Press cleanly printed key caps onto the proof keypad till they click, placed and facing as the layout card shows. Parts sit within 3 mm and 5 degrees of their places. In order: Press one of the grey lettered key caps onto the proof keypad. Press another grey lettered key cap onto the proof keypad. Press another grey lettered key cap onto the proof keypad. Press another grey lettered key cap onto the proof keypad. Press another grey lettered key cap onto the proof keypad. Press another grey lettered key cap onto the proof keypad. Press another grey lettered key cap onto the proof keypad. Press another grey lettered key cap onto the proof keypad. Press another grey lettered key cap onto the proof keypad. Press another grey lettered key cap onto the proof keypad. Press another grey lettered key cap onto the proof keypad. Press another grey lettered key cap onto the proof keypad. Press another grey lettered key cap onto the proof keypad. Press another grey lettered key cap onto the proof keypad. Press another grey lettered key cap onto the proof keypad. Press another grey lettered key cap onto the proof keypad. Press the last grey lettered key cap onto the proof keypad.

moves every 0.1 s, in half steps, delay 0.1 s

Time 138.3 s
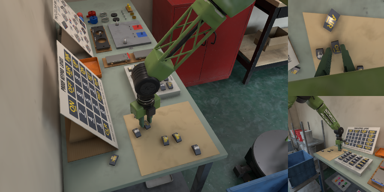C545 R504691394500600500582500557027e585546409

R500512502500500500483
R500506500
hold
hold
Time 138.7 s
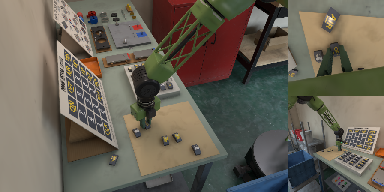C545 R504694394500600500582500557021e584547409

hold
R499486506500492500500
R496464516500478500500
R493446529500458500500
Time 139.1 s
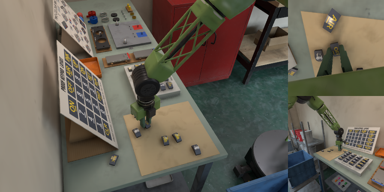C545 R504691395500600500579500561020e584547409

R492442543500440500500
R489450551500432500500
R489466551500428500500
R489480549500428500500
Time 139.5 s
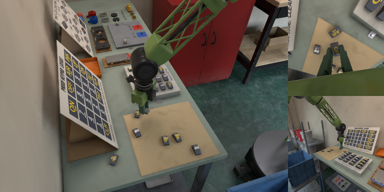C545 R502680405500600500544500590020e587540416

R489490551500428500500
R489496553500428500500
R489500551500428500500
R491500551502428500500
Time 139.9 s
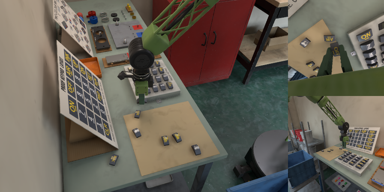C545 R500678416500600500490500600020e587539423

R491500549502428500500
R489500549500428500500
R489500551500428500500
R489500553500426500500
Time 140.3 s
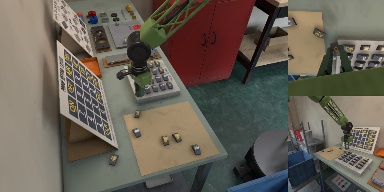C545 R498678427500600500440500580020e586540430

R489500553500424500500
R489502553500424500500
R491502551500424500500
R491504553500424500500
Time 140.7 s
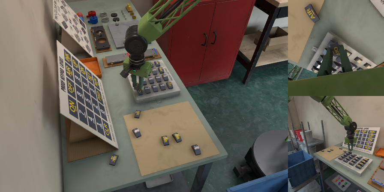C545 R495678439500600500406500534020e585541437

R489508553500424500500
R489512549500430500500
R492510537500448502500
R496504522502468502500
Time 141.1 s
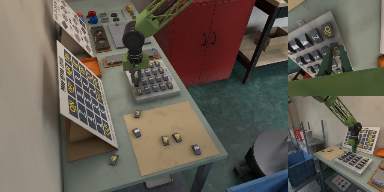C545 R493680450501600500402500481020e583544444

R497500510502486500500
hold
hold
R500500500
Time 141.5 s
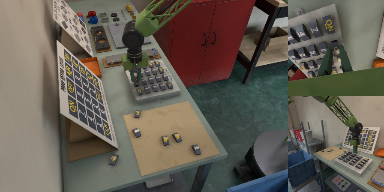C545 R493681451500600500404500471020e583545446

R500504500
R502512498
R502520498
R500522498
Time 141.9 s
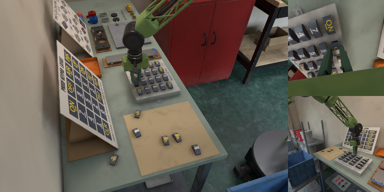C545 R493682451500600500404500472020e582545446

R500522500
R500520500
R500520500
R500516500
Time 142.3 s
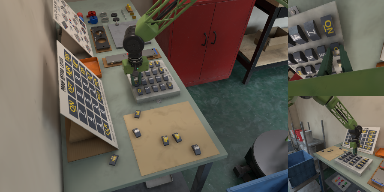C545 R493686451500600500404500472020e581548446

hold
R500506500
R500496500
hold
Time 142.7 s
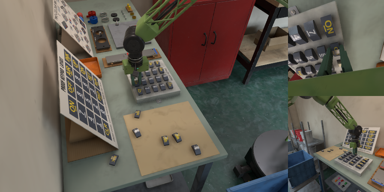C545 R493686451500600500404500472020e581548446

hold
R500500500
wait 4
R500500500500500500510
R500500500500500500506
hold
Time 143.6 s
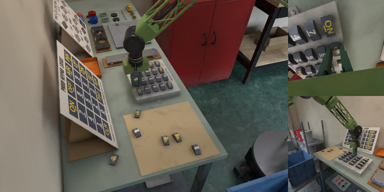C545 R493686451500600500404500472026e581548446

hold
R500492500
R500478500
R500470498498498500500
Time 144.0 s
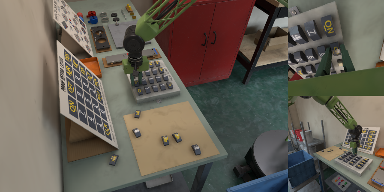C545 R493685451500600500404500472027e581547446

R501472494498494500500
R500480478500482500512
R503488450500464500500
R503496424500444500518
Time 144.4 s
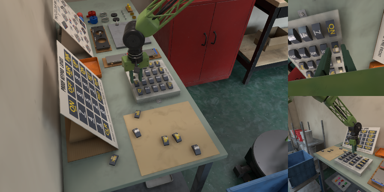C545 R493679448500600500408500462035e583544444

R505502404500430500500
R506506394500422500500
R506514390500420500500
R505524400500426500500
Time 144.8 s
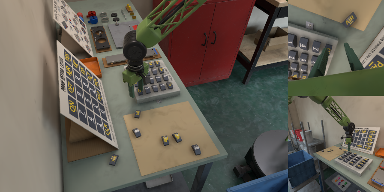C545 R494680426500600500441500420048e584543432

R504532414500436500500
R504530440500456500500
R501522468500476500500
R501514490
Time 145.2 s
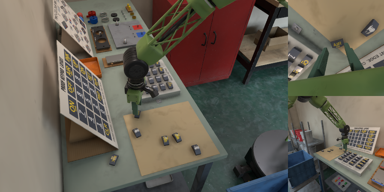C545 R495686410500600500478500402048e582547420

R500506496
hold
hold
hold
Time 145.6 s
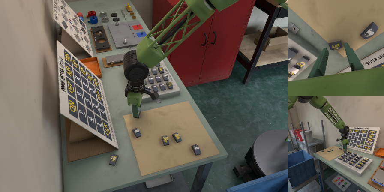C545 R495687409500600500480500402048e582548419

R500508502
R502518502
R502524502
R500520500
R498514500
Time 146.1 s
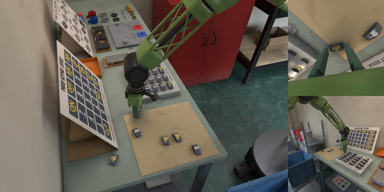C545 R496691410500600500480500402048e581550419

R500510500500500500482
hold
hold
hold
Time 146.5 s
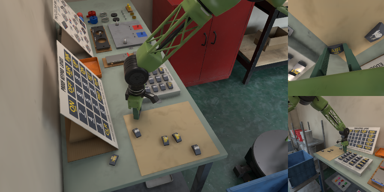C545 R496693410500600500480500402041e580551419

R500496500
R497478508500512500500
R496458522500528500500
R496444542500554500500
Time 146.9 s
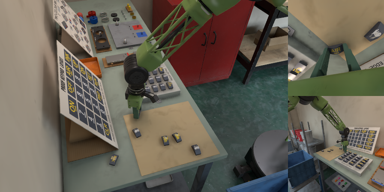C545 R495691410500600500476500403040e580550420

R495440556500574500500
R492454564500584500500
R492470564500588500500
R492486566500588500500
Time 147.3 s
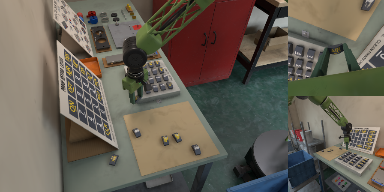C545 R494679421500600500432500427040e584543427

R492496566500588500500
R492502566500588500500
R492502566500586500500
R492498566500588500500
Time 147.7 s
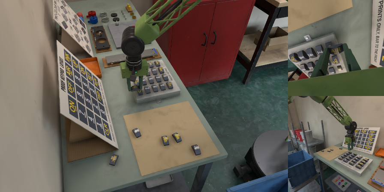C545 R492678436500600500401500485040e583543436

R492500564500588500500
R492502564502588500500
R492502566500588500500
R492504566500586500500
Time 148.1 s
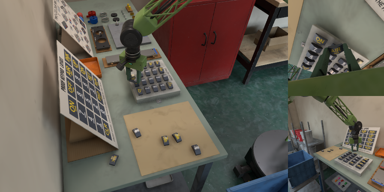C545 R491678450500600500413500550040e583545445

R492508564500586500500
R493510552500572500500
R494510538500550500500
R498504520500528500500
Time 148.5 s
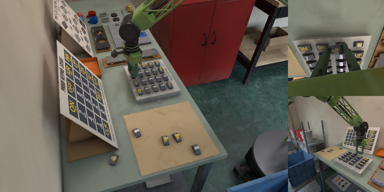C545 R489679463500600500459500591040e582548453

R499502508500512500500
hold
hold
hold
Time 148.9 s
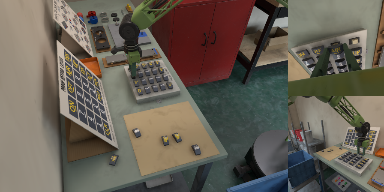C545 R489680466500600500471500596040e581549455

R502510500
R502520500
R500524500
R500520500
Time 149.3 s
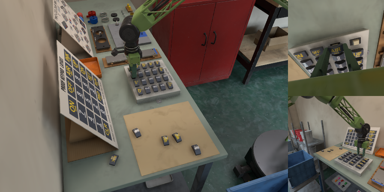C545 R489683466500600500471500596040e581550455

R500518500
R498520500
R500518500
hold
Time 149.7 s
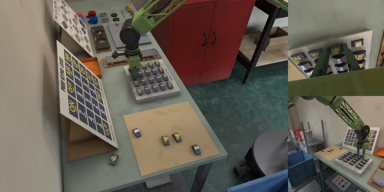C545 R489685466500600500471500596040e580552455

R498508500
R498498500
R498496500
hold
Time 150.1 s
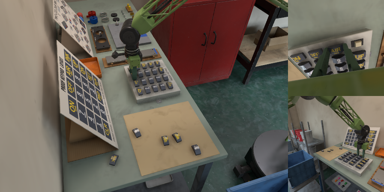C545 R489685466500600500471500596040e580551455

hold
R500500500
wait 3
R500500500500500500510
R500500500500500500506
hold
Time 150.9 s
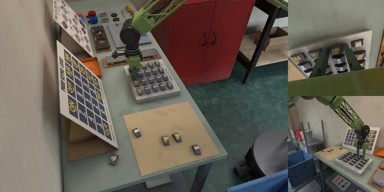C545 R489685466500600500471500596048e580551455

hold
R500494500
R498478500
R498466500
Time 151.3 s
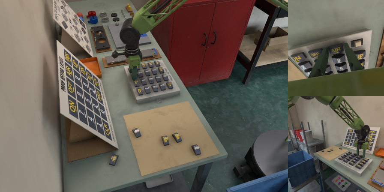C545 R489684466500600500471500596046e580551455

R500464496500502500500
R504472480502504500500
R511484453504506500500
R513494425506510501500
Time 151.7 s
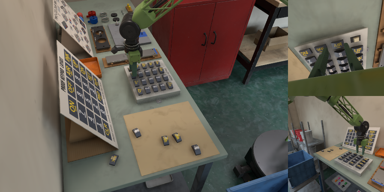C545 R490678463500600501473499596046e582547453

R515498401508514501500
R515498389508516503500
R513500387508518501500
R507502388508518501500
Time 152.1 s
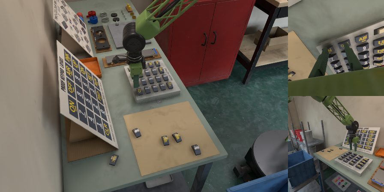C545 R493677441498600506484493598046e584542439

R503502386508516501500
R499500385506516501500
R495500387504516500500
R490502389500518500500
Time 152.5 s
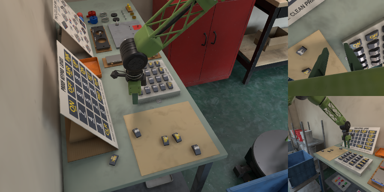C545 R493677416499599512497488599046e584543421

R487500386500518500500
R481500388500516500500
R477504387500516500500
R470510389498516500500
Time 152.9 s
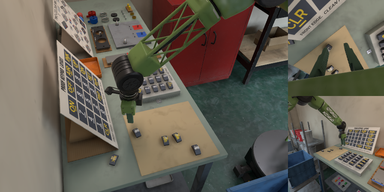C545 R490677391501599513509487599046e583549406

R466522388498516500500
R464532390500516500500
R462540394500516500500
R463540408500514502500
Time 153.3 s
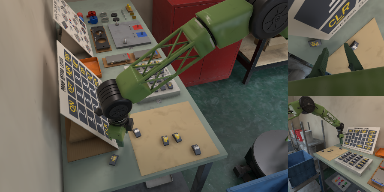C545 R482682367503599512522488597046e579565391

R472532435500510502500
R483516462498506502500
R491506485
R498502498500500500500
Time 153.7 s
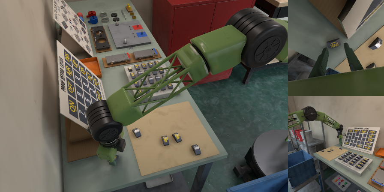C545 R477688354503599511529488595046e576581383

hold
R500500500
R500502500
R502512498
R502520498
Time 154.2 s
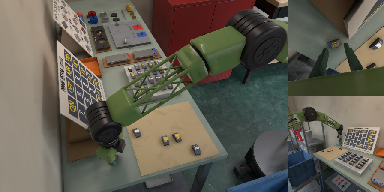C545 R477688354503599512528488595046e576582382

R500524500
R500520500
R500512500
R500506500500500500484
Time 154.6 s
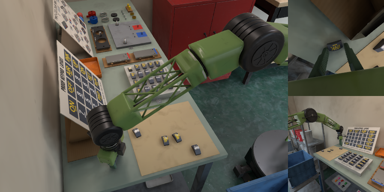C545 R477693354504599512528488595046e575584382

hold
hold
hold
R503492506500504500500
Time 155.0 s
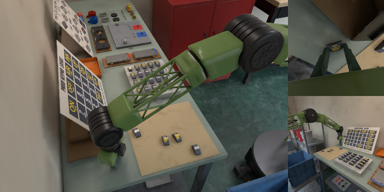C545 R477693354503599511528488595040e575585382

R514472521500512500500
R530450545500526500500
R549436577500546500500
R556438604500560500500
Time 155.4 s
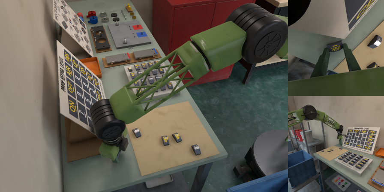C545 R480688359504599511538488592040e577576385

R557450616500568498500
R553468618500570498500
R545486619500570498500
R537496620500572498500
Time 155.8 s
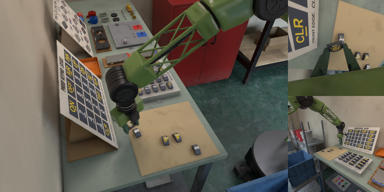C545 R492677383509599508577488563040e582553401

R529502619500572498500
R521498619500570500500
R513498620500570502500
R503500621500570504500
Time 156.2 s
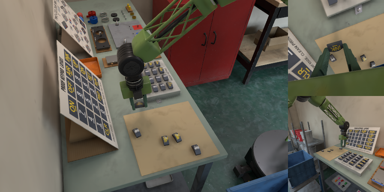C545 R499677409512599502598488514040e584545419

R494500622502570504500
R486500621502570504500
R480502621502570502500
R472502622502570502500
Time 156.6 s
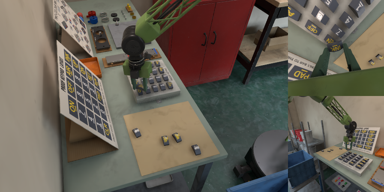C545 R498677435508600496592491461040e584542437

R462504621502570502500
R456506620502568500500
R449510618500566500500
R450514602500558502500
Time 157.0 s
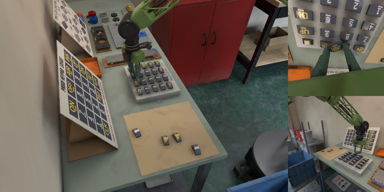C545 R491677462505600494559492420040e582548455

R463512573502542502500
R478506542502524500500
R490502517500510500500
hold
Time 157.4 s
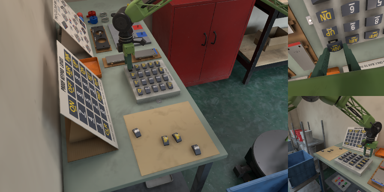C545 R483679479503600493530492405040e578557465

hold
hold
R500510498
R500518498
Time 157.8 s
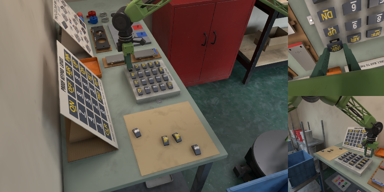C545 R482680479502600492529492405040e578557466

R498522498
R500520500
R500518500
R498520500
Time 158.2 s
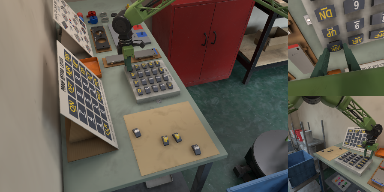C545 R482684479503600492529492405040e577560466

R498516500
R498516500
R498506500
R498496500
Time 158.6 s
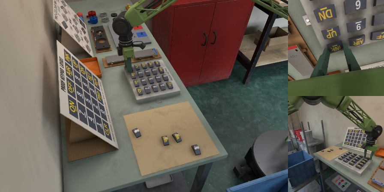C545 R483685479503600492529491405040e577561466

R498494500
hold
hold
R500500500500500500500
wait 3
R500500500500500500510
R500500500500500500506
hold
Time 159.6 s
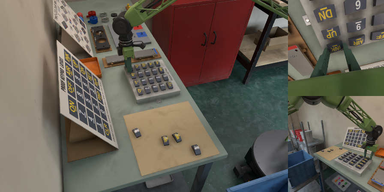C545 R483685479503600491529491405040e577561466

hold
hold
hold
R500476500502500500500
